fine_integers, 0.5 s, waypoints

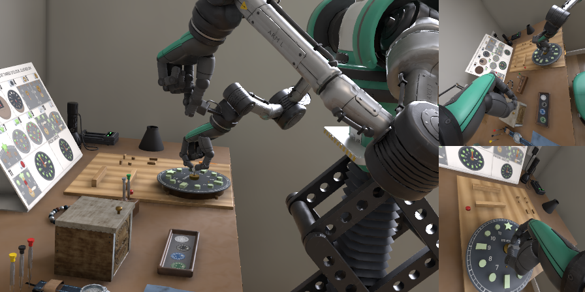R 385 -121 836, 3 12 -99, 72 -69 -6, 2, tips 18 33 107, 18 56 109, 6 45 63, -10 42 56, -22 41 51. L 402 234 1061, -1 0 -100, -57 82 0, 0, tips 14 -41 123, 18 -52 126, 6 -44 68, -10 -42 60, -21 -40 54. Base. Camera 386 1011 1206, -5 -97 -26, -99 3 10
38501,-12127,83632,-27970,-11932,-1107,240,1790,3303,10732,1845,5613,10855,633,4472,6273,-1046,4213,5621,-2189,4133,5080,40208,23376,106142,9339,-29921,13,0,1400,-4065,12264,1783,-5160,12572,630,-4367,6829,-1007,-4174,6028,-2112,-4021,5443,0,0,0

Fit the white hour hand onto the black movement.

38515,-12121,83102,-27964,-11940,-1126,0,1828,4109,10270,2068,4730,10337,634,4451,6288,-1053,4196,5669,-2144,4135,5062,40212,23384,106121,9339,-29923,15,0,1497,-4349,12171,1854,-4906,12545,633,-4367,6750,-1015,-4166,6024,-2106,-4000,5403,-1,-5,1
